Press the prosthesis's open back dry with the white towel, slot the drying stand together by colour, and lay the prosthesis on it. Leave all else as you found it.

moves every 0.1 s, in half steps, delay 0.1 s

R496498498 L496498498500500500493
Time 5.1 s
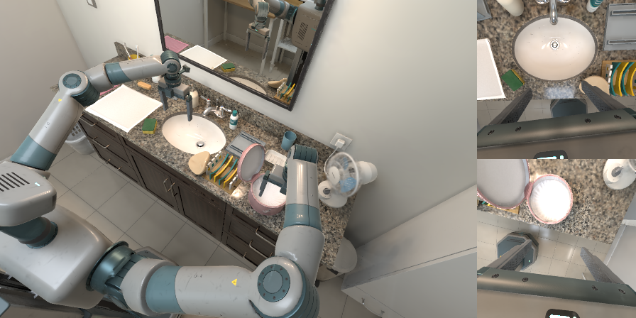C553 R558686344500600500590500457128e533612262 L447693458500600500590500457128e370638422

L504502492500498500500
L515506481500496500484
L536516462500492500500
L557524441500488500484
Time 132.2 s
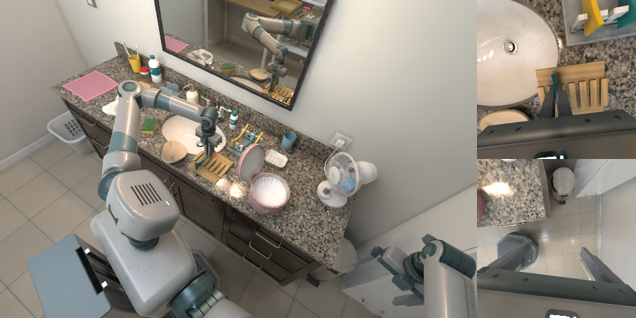C553 R628686280500600500568500426128e575612213 L489740434500600500584500445007e404662448

L550498464
L550498464
L552498464
L552498466
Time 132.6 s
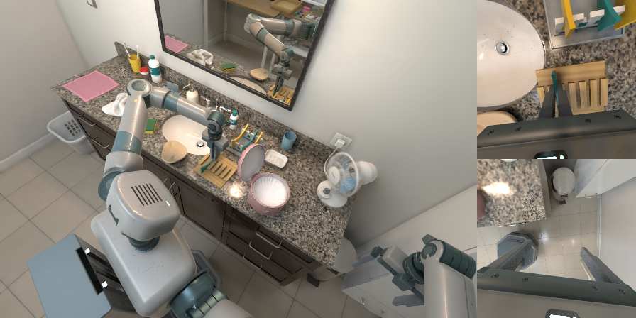C553 R628686280500600500568500427128e575612213 L497740428499600500584500445007e414660449

L547498468
L541498472
L531498477
L525498481
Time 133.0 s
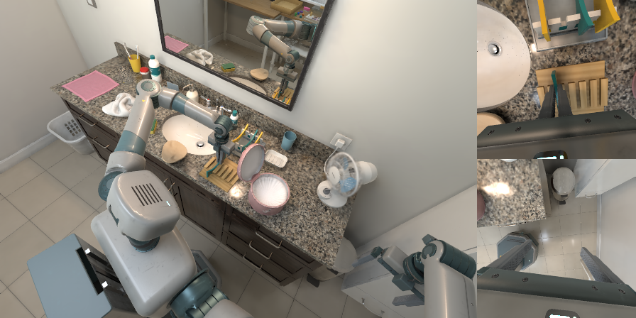C553 R628686280500600500568500427128e575612213 L504740424500600500584500445007e423659449

hold
hold
hold
hold
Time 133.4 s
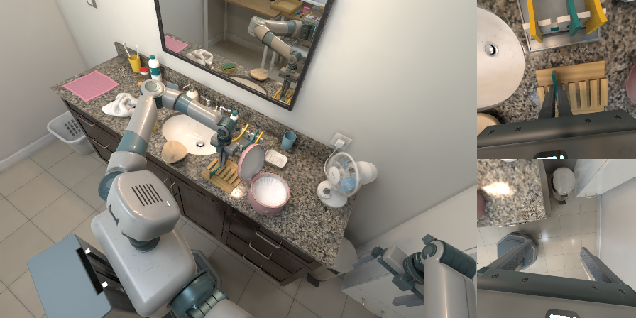C553 R628686280500600500568500427128e575612213 L505740423500600500584500445007e425659449

L498484500
L498468500
L500442502e496468494
L500420506
L503396512
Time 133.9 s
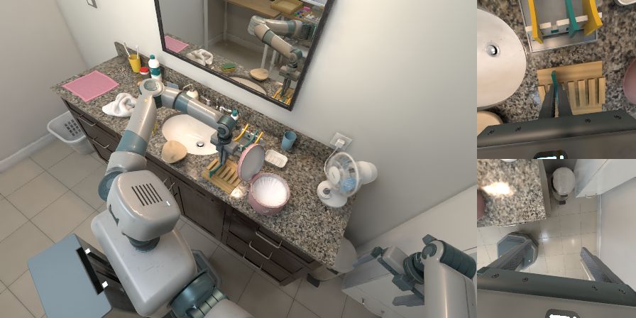C553 R628686280500600500568500426128e575612213 L505733423500600500584500446007e424655448

L509384520
L528396541
L547422566e536470490
L564454589e554484492
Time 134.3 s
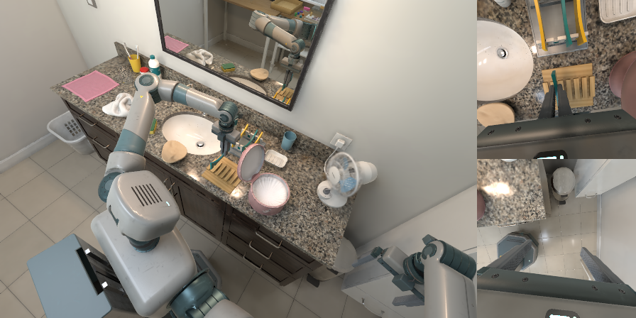C553 R628686279500600500568500426128e575612213 L509717429500600499584500445007e426648446

L575476603e566496493
L579490607502498500500e576506493
L581496610e582510490
L581498610504498498500e587510486
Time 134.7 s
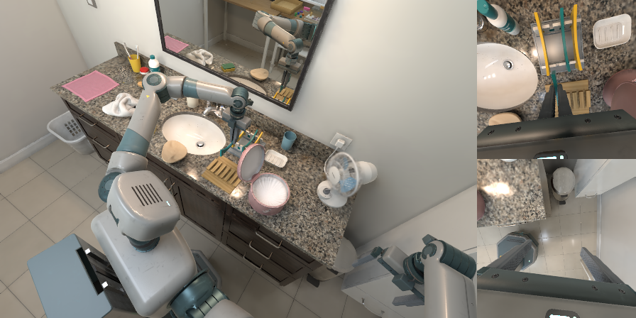C553 R628686280500600500568500427128e575612213 L520714443499600499584500446007e437648445

L579500609
L573506603
L564516591
L547532566
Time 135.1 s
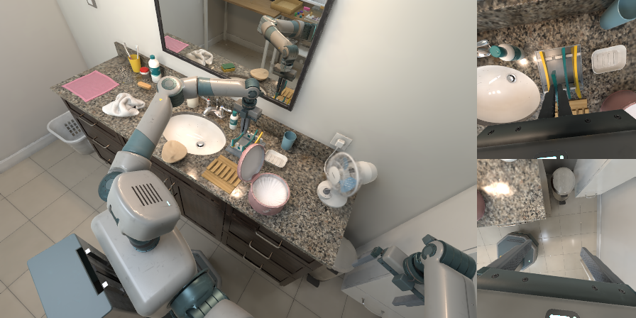C553 R628686280500600500568500427128e575612212 L533714460500600499584500446007e451651442

L528546541
L513552521
L502548508
L498534502
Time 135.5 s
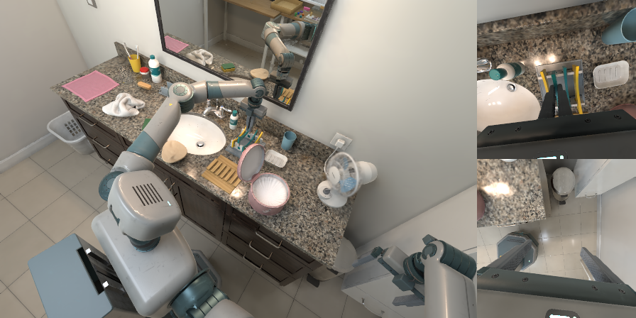C553 R628686280500600500568500427128e575612212 L538722467500600500584500446007e456656442

L498518500
hold
hold
hold
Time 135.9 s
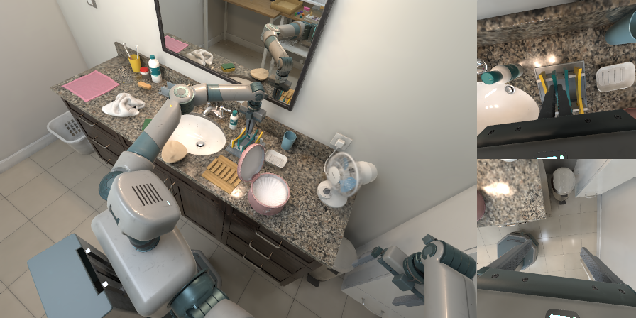C553 R628686280500600500568500427128e575612212 L538724467500600500584500446007e456657442

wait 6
L496500498500498500500
L494504498500498502500
L492508498500498504500
L494512498e512502495
L496514500
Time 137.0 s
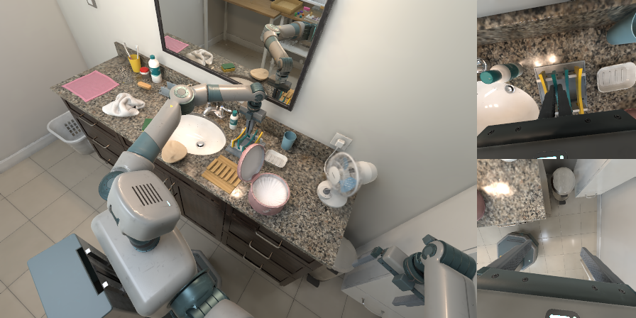C553 R628686280500600500568500427128e575612212 L538726467498600500585502447007e457657442

L498512500
L496512500
L496514500
L496514500
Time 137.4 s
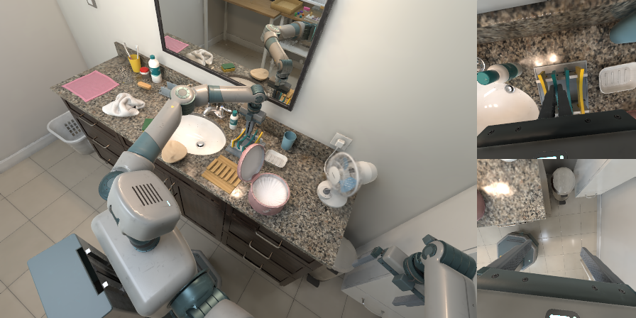C553 R628686280500600500568500427128e575612212 L538728467498600500585502447007e457658442

L498514500
L498512498
L498514498
L496514498
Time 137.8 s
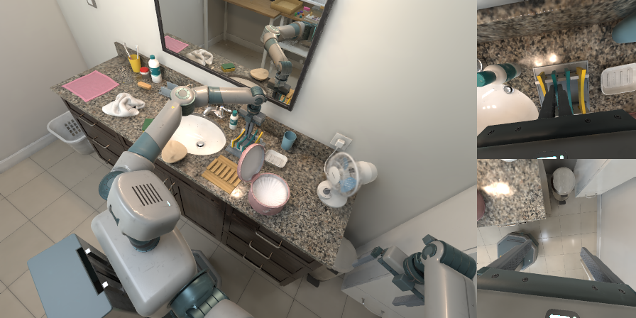C553 R628686280500600500568500427128e575612212 L538731467498600500585502447007e457659442

L496514500
L496510500
L498506500
hold
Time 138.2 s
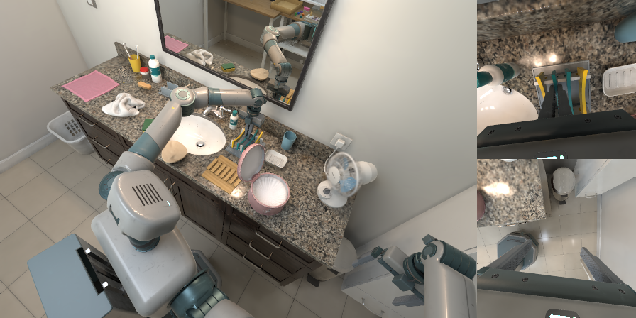C553 R628686280500600500568500427128e575612212 L538733467498600500585502447007e457660442

hold
L498500498500500500513
hold
hold
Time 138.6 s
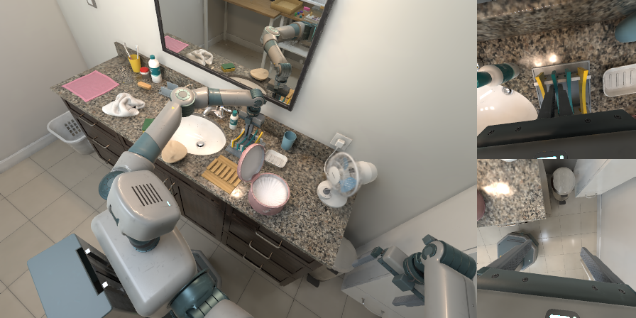C553 R628686280500600500568500427128e575612212 L538733467498600501585502447020e457661442

hold
L496494500
L496480500
L498458500
L498430500
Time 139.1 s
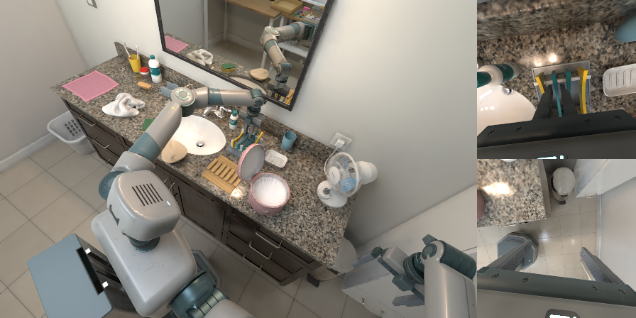C553 R628686280500600500568500427128e575612212 L538731467498600500585502447020e457660442

L492410498500498498500e502458492
L468412491500496494500e460454504
L435428483498492490503e413462518
L403456474495490484500e363480530
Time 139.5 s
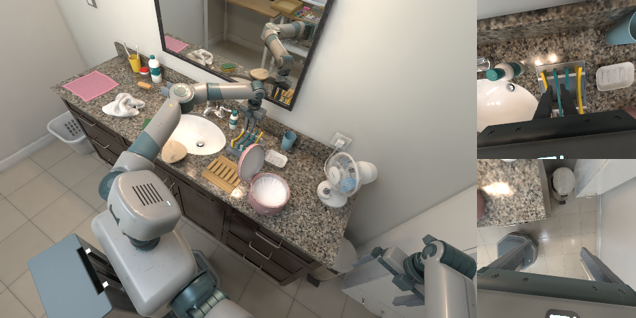C553 R628686279499600500568500427128e575612212 L534718466501600501586500449020e451652443

L382480469493488480505
L370494466491486478500
L366500462491484478500
L366502462491484478500
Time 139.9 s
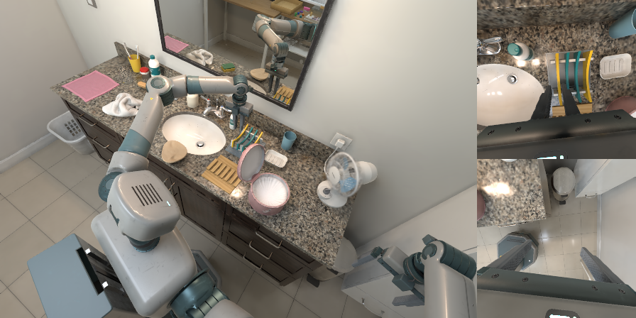C553 R628686280500600500568500426128e575612212 L515715462512599498589488456025e423653448

L366502462491486478504e319532492
L366502462491486478500
L366502462491486478500
L366502462491486478500
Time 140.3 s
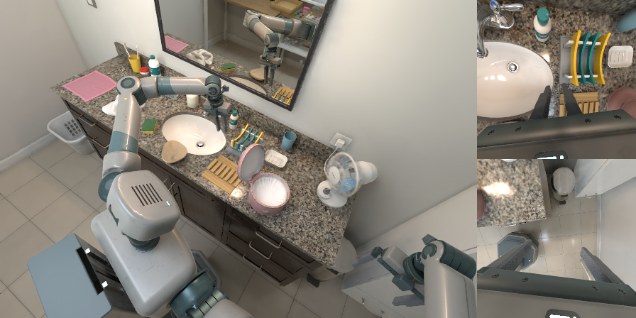C553 R628686280500600500568500426128e575612212 L494716456524597496590476464029e394659446

L366500462491486478504
L366500462491484478500
L366500464491484478500
L366500464491486478500
